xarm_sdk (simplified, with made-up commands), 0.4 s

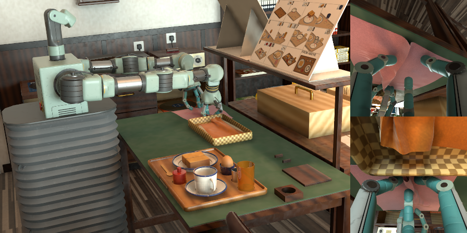R 685 -26 19, 3 34 -94, -84 52 15, 24, tips 0 -20 147, 18 10 147, -17 10 147. L 697 146 24, 9 -37 -92, 60 76 -24, 49, tips 0 33 147, 28 -16 147, -28 -16 147. Base. Camera -202 -2000 702, 32 90 -30, 93 -36 -6
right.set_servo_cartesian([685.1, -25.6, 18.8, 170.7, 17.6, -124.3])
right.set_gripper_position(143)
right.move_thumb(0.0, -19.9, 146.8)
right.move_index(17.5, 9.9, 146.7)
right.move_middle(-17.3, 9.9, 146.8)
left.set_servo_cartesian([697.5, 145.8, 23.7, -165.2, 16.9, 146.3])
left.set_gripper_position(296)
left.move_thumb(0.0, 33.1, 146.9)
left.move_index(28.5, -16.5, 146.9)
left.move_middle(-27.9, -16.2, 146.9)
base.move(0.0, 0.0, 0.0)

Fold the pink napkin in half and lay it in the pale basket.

right.set_servo_cartesian([685.8, -25.0, 17.3, 170.6, 17.7, -124.3])
right.set_gripper_position(150)
right.move_thumb(0.0, -20.3, 146.6)
right.move_index(18.7, 9.6, 146.8)
right.move_middle(-17.6, 10.1, 146.9)
left.set_servo_cartesian([693.2, 149.6, 25.8, -165.6, 17.7, 142.3])
left.set_gripper_position(76)
left.move_thumb(0.0, 14.0, 142.3)
left.move_index(8.5, -4.8, 140.5)
left.move_middle(-7.7, -4.7, 140.3)
base.move(-0.1, -0.1, 0.0)
